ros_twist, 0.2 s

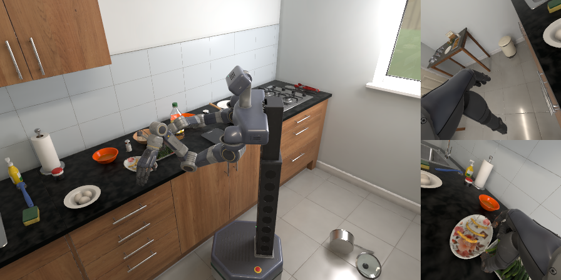R 569 -21 143, 31 12 -94, 94 -18 29, 40, tips 14 10 116, 15 85 118, 6 44 74, -10 40 66, -22 40 59. L 497 314 191, 2 -2 -100, -36 -93 1, 96, tips 15 12 123, 21 -106 124, 4 -106 125, -13 -107 122, -28 -104 102. Base. Camera 14 1318 982, 14 -86 -50, -99 -13 -4

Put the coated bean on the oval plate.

right_twist: {linear: {x: -0.127, y: -0.052, z: 0.151}, angular: {x: 0.24, y: -0.61, z: 0.00}}
right_gripper: {position: 0.041}
right_thumb: {thumb_x: 0.002, thumb_y: -0.008, thumb_z: 0.004}
right_index: {index_x: 0.000, index_y: 0.000, index_z: 0.000}
right_middle: {middle_x: 0.000, middle_y: 0.000, middle_z: 0.000}
right_ring: {ring_x: 0.000, ring_y: 0.000, ring_z: 0.000}
right_little: {little_x: 0.000, little_y: 0.000, little_z: 0.000}
left_twist: {linear: {x: 0.000, y: 0.000, z: 0.000}, angular: {x: 0.00, y: 0.00, z: 0.00}}
left_gripper: {position: 0.096}
left_thumb: {thumb_x: 0.000, thumb_y: 0.000, thumb_z: 0.000}
left_index: {index_x: 0.000, index_y: 0.000, index_z: 0.000}
left_middle: {middle_x: 0.000, middle_y: 0.000, middle_z: 0.000}
left_ring: {ring_x: 0.000, ring_y: 0.000, ring_z: 0.000}
left_little: {little_x: 0.000, little_y: 0.000, little_z: 0.000}
cmd_vel: {linear: {x: 0.000, y: 0.000}, angular: {z: 0.00}}
